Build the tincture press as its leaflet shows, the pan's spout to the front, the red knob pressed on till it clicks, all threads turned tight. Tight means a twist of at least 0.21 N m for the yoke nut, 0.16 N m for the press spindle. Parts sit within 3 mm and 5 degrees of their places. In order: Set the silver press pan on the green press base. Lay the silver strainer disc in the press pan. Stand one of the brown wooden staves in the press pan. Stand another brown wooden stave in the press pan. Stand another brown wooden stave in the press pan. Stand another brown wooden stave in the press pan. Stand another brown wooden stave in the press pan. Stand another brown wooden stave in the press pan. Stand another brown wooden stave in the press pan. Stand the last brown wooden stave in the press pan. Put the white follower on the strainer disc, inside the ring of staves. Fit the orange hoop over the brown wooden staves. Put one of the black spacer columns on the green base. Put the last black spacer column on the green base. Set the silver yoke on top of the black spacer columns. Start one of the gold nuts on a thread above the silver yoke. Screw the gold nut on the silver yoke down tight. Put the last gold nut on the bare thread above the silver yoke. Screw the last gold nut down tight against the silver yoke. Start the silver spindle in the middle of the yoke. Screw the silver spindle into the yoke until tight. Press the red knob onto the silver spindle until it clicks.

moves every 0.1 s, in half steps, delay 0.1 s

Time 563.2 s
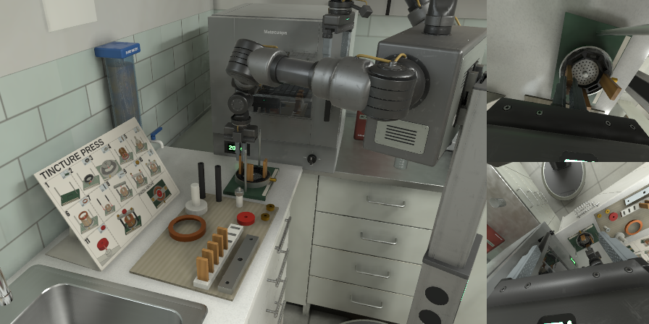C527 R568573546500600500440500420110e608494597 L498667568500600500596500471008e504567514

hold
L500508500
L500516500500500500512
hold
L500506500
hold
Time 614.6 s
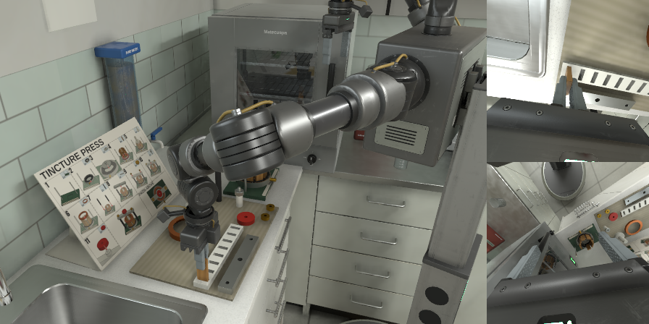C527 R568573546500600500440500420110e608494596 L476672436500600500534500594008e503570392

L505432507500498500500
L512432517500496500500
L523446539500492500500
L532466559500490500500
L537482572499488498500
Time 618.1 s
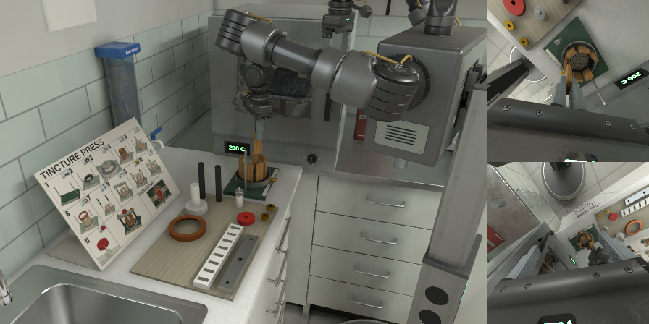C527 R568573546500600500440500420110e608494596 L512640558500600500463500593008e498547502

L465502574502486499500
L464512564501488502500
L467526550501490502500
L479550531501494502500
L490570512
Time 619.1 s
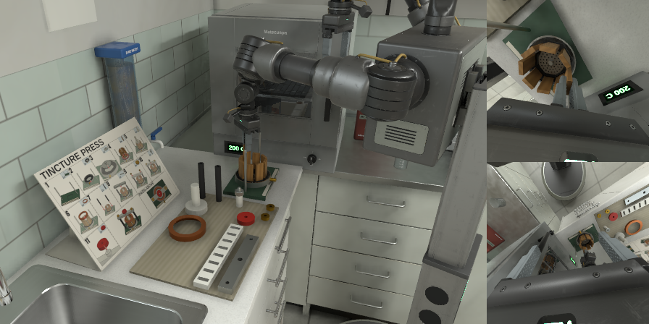C527 R568573546500600500440500420110e608494596 L504661575500600500454500589008e508565519

hold
hold
hold
hold
L500508500
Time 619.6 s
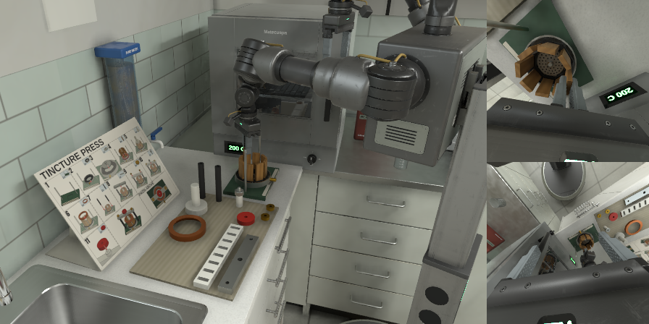C527 R568573546500600500440500420110e608494596 L504663575500600500454500589008e508567519

L500516500
L502522499
L500520500
L500512500
L500506500
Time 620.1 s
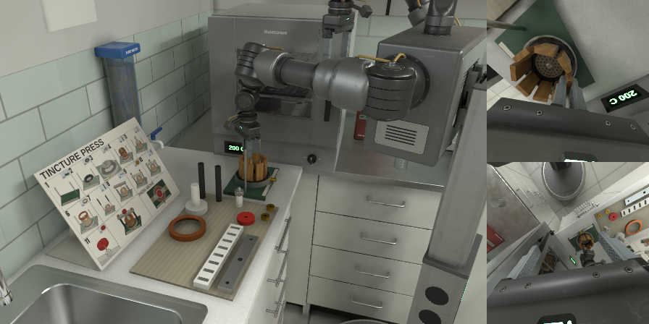C527 R568573546500600500440500420110e608494597 L504667575500600500454500589008e509570520

hold
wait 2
L500508500
L500514500500500500512
L500514500
hold
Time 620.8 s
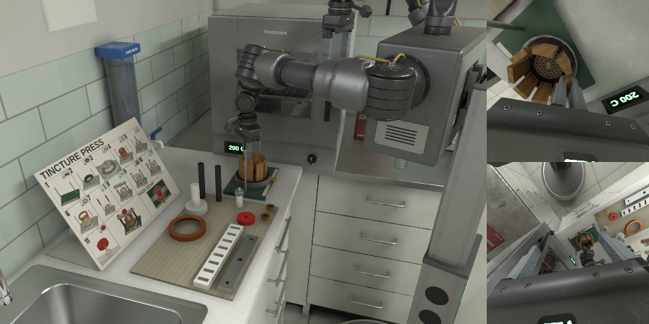C527 R568573546500600500440500420110e608494596 L504669575500600500454500589012e509571520

hold
L502494499
L502476499
L499454498500500500526
L493438492
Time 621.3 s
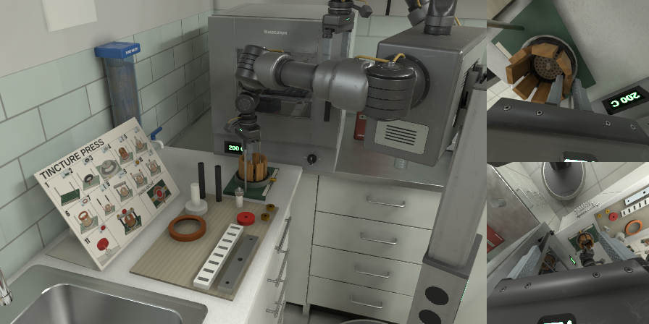C527 R568573546500600500440500420110e608494596 L504668575500600500454500589020e509571520

L484432480
L467440457
L452456432
L440466416500502500500e444460420
L436472411
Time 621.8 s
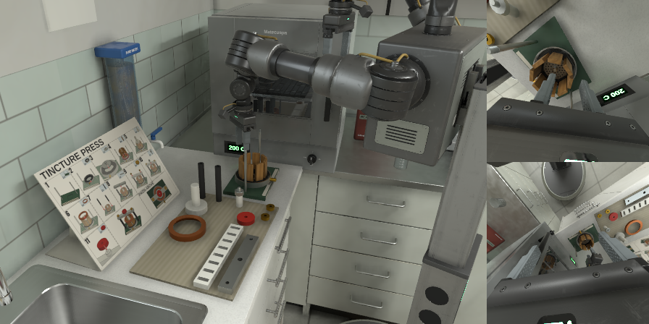C527 R568573546500600500440500420110e608494597 L498654568500600500454500589046e501560511

L433472409499502498500
L435474409499502498500
L436482411
L435490409500502500500
L432498406e473488420
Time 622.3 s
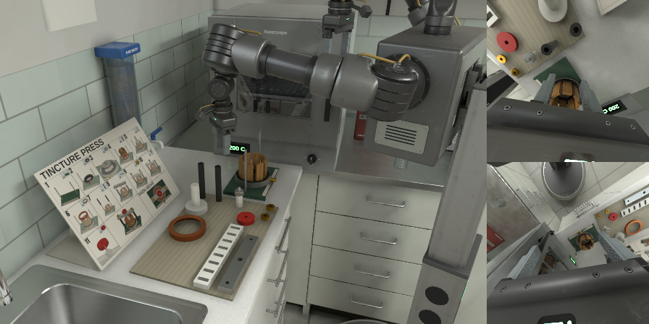C527 R568573546500600500440500420110e608494597 L482648546500600501455500590046e490553490

L432500406498502501500
L437506414
L447516425500502500500
L459536445
L471552462
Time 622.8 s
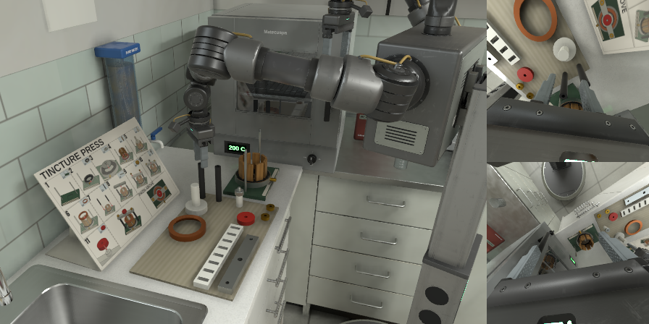C527 R568573545500600500440500420110e608494597 L466649524500600500457500590046e484552471

L486554479
L492542490
L497522499
L500508500
hold
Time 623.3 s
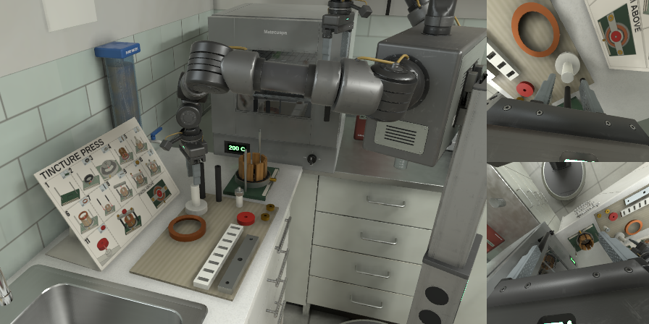C527 R568573546500600500440500420110e608494596 L462659518500600500457500590046e483559469

hold
hold
L502520499
L503540501
L503550501
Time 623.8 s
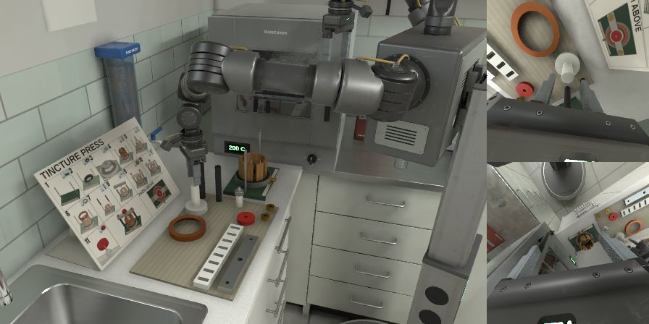C527 R568573546500600500440500420110e608494596 L463662518500600500457500590046e483562469

L501540502
L500522500
L502508499
hold
L502500499500502500460
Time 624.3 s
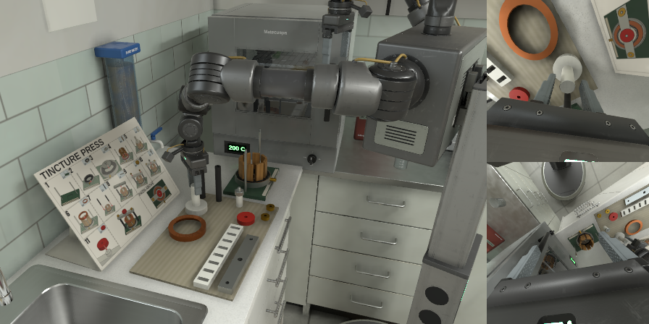C527 R568573546500600500440500420110e608494596 L463668518500600500457500590046e483566470

L500500500500502500460
L500500500500500500460
L500500500500500500463
hold
L500498500500500500500
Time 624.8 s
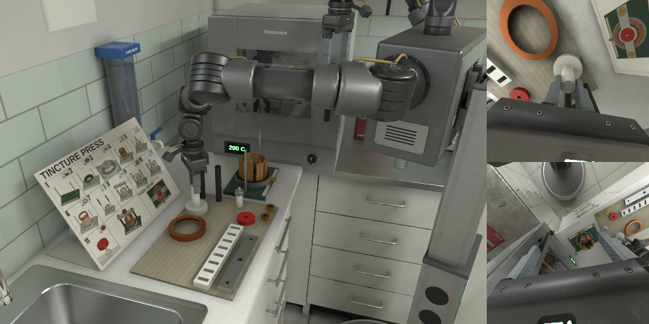C527 R568573546500600500440500420110e608494596 L463668518500600500458500591025e483566470

hold
hold
L500474500e503478501
L503446501
L505410507
L508390510
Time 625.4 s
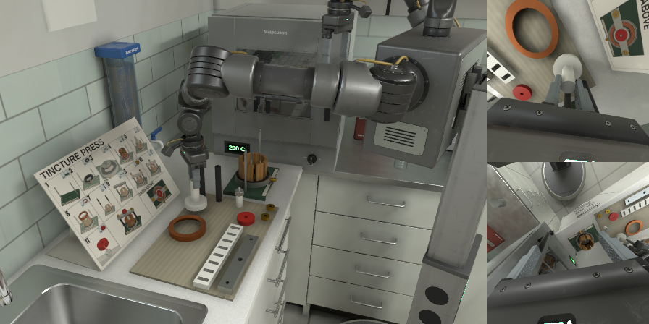C527 R568573546500600500440500420110e608495596 L463662519500600500458500591025e483562470

L507378514
L508382516
L512400528e516436514
L521426539e517448530
L536458564500498500500
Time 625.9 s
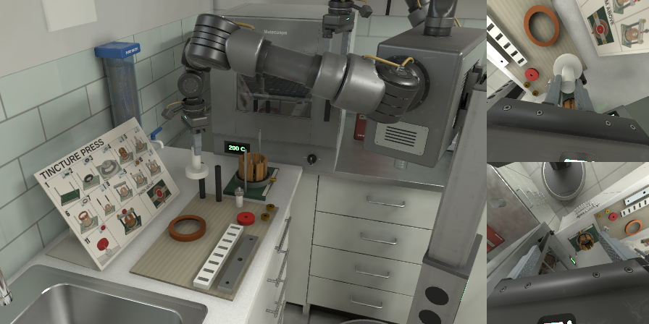C527 R568573545500600500440500420110e608495596 L465635523500600500458500591025e485545468

L552484583500496500500
L568496599
L576502598
L582508592500498500500
L588518585
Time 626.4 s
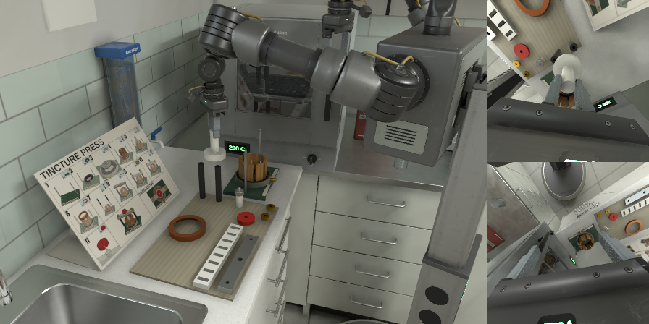C527 R568573546500600500440500420110e608494596 L479632544500600500456500590025e490542485

L594526577500498500500e531518574
L595532570500498500500e535518572
L589532557
L581530547502498499500
L560526531
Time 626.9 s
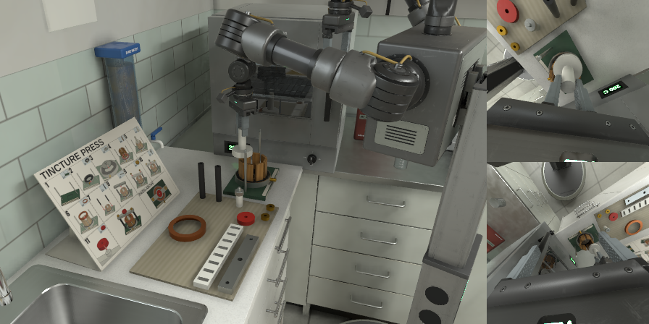C527 R568573546500600500440500420110e608494596 L502639561500600500454500589025e498547503

L541520519
L520512508
hold
hold
hold
L500514500
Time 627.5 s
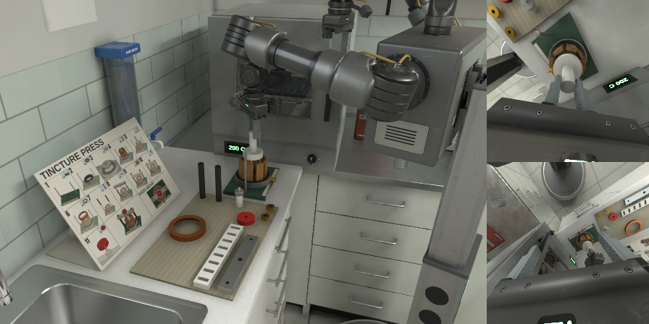C527 R568573546500600500440500420110e608494596 L509643565500600500454500589025e501551508

L500532500
L502554499
L500566500500498500500
L500566500
L500556500
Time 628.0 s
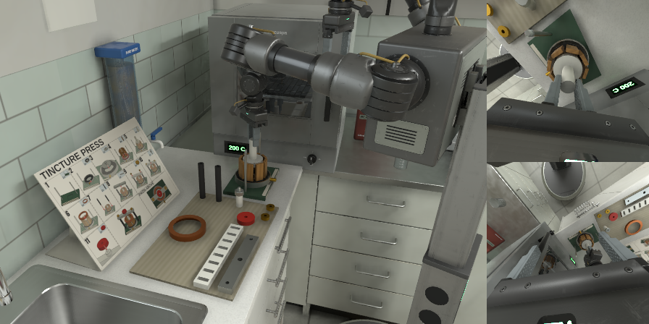C527 R568573546500600500440500420110e608494596 L509652565500600500453500588025e501557510

L502540499
L502528499
L500524500
L500524500
L500516500
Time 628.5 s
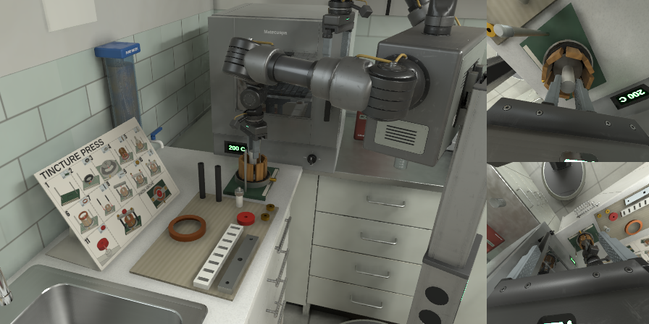C527 R568573546500600500440500420110e608494596 L509662565500600500453500588025e501565511

hold
hold
hold
L500500500500500500515
hold
hold
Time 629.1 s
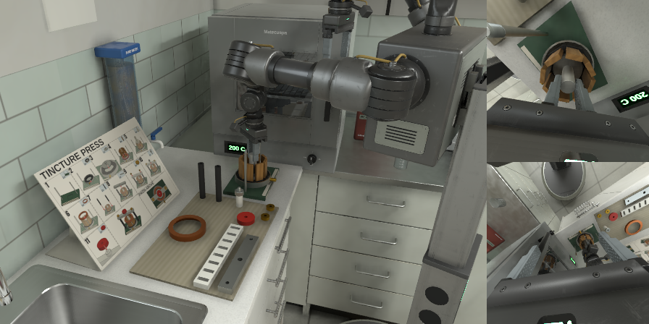C527 R568573546500600500440500420110e608494596 L509664565500600500453500588025e501567511

hold
hold
hold
L502488499
L500466500e502470499
L495446498500500500494
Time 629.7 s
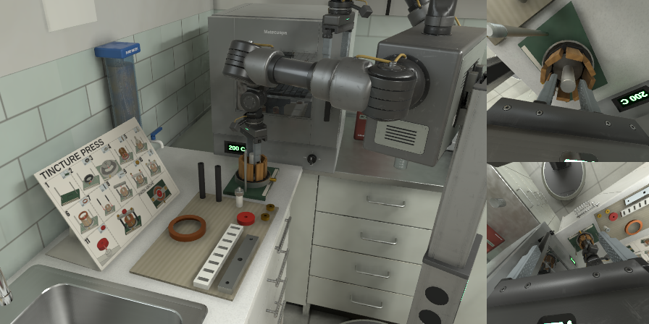C527 R568573546500600500440500420110e608494596 L509663565500600500453500588040e501566511

L485436493
L462444484500502500500
L434460475
L412478462
L402484453
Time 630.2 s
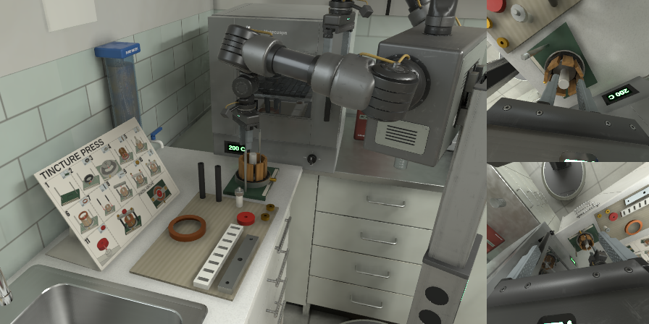C527 R569573546500600500440500420110e608494596 L500651562500600500454500589034e499556506

L400486442500502500500
L405486437
L411488430500502500500e473484444
L417492424
L421496416498502501500
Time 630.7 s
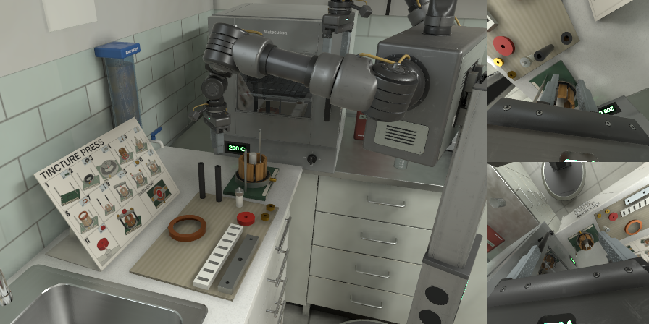C527 R568573546500600500440500420110e608494597 L477648547500600500455500589034e491554493

L429500411
L437504408500502500500
L446514409
L456534414500502500500
L468560422e482546445
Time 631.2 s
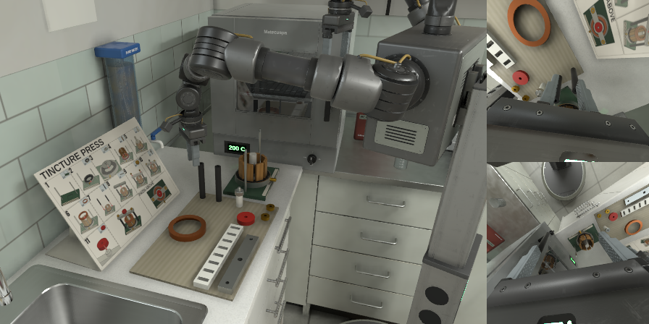C527 R568573546500600500440500420110e608494597 L461649525500600500456500590034e485553476

L475580430
L477590432
L480584439501502502500e491560457
L485572446e495554462
L491556457e497544469
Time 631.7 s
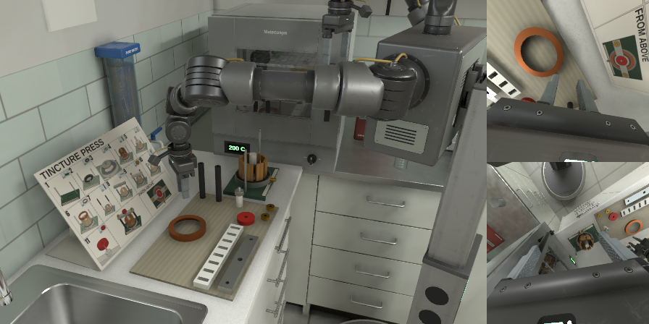C527 R568573546500600500440500420110e608494597 L454668508500600500457500591034e482565464

L494538470
L498522482
hold
hold
L501500502
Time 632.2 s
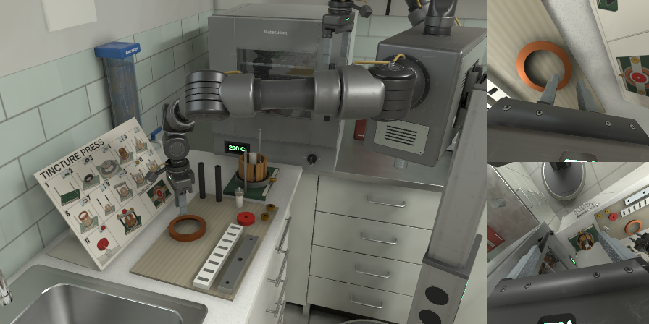C527 R568573546500600500440500420110e608494596 L453676502500600500458500591034e481572459

hold
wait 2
L502518499
L503536501
L502544499
L500534500
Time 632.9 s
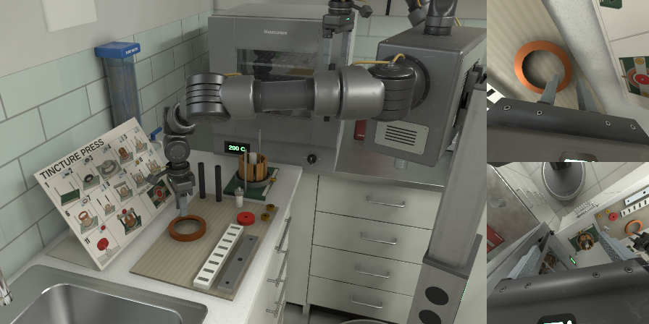C527 R568573546500600500440500420110e608495596 L454679502500600500457500591034e481575460

L500520500
hold
hold
L502498499500500500466
hold
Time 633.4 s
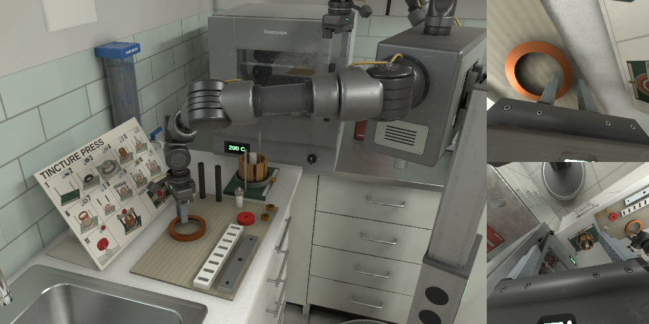C527 R568573546500600500440500420110e608494596 L454684502500600500458500591034e482578461

L500500500
hold
hold
hold
L501476504
L506448511
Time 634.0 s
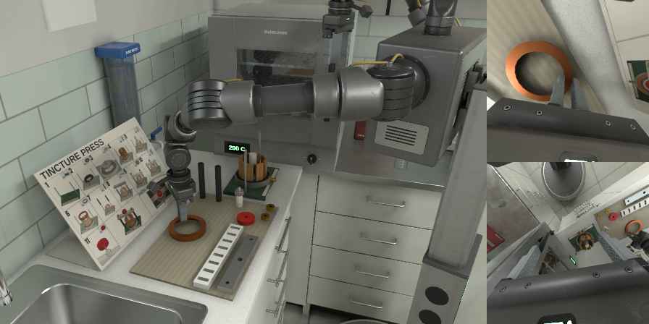C527 R568573546500600500440500420110e608495596 L454684502500600500457500591013e482578461

L519420529
L534408547
Re498500501 L543400561e502436529
L545400567497498499500e505436538
L546404568e508438540
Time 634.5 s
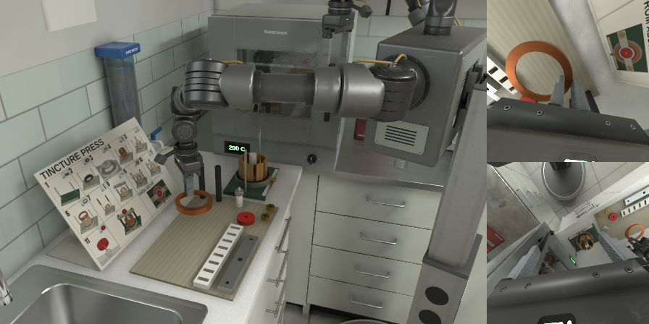C527 R568573546500600500440500420110e608494597 L461661514500600500457499590013e482563463

L549408570
L553420575
L559430585500498500500
L563444592e524466577
L565452598e533454586
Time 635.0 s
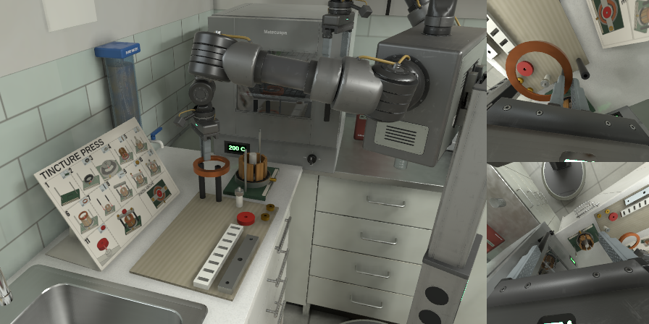C527 R568573545500600500440500420110e608495596 L474643533500600500455500589013e485553477

L568464601e539466595
L568478601499498498500e543480595
L571490602
L568496601500498500500
L568500599
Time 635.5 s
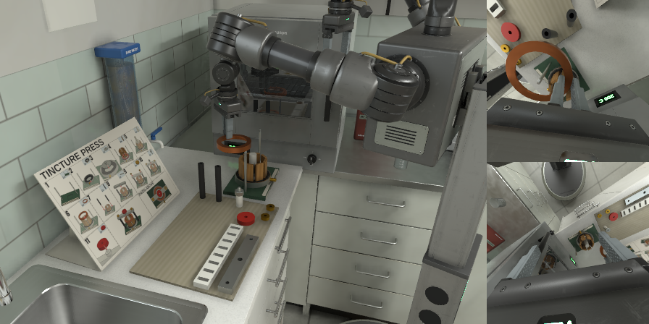C527 R568573546500600500440500420110e608495596 L489638556500600500455500589013e494548495

L564506594500498500500
L553528576500498500500
L538554552
L522576530
L511584517
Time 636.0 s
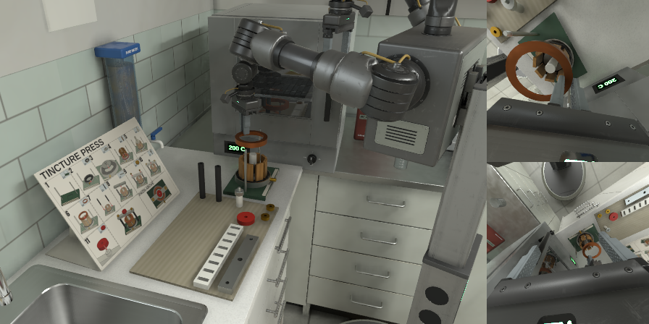C527 R569573546500600500440500420110e608495596 L502645574500600500453500588013e506554515

L505570507
L503550501
L503522501
hold
L502498499
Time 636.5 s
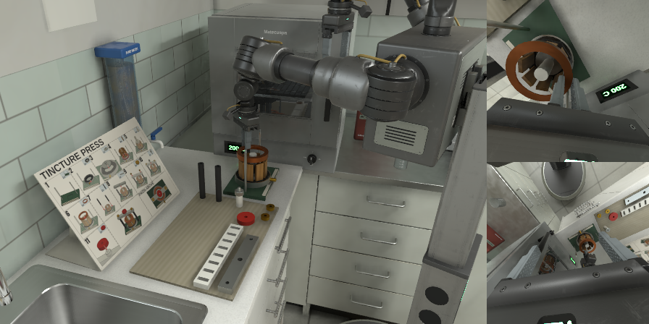C527 R568573546500600500440500420110e608495596 L503658576500600500453500588013e508565519

hold
hold
hold
L501506497
L503512497
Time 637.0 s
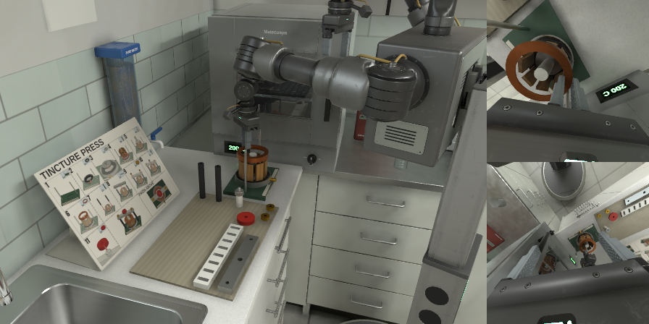C527 R568573546500600500440500420110e608495597 L503658576500600500453500588013e508565519

L503516497
L500516500
L500518500
L500518500
hold
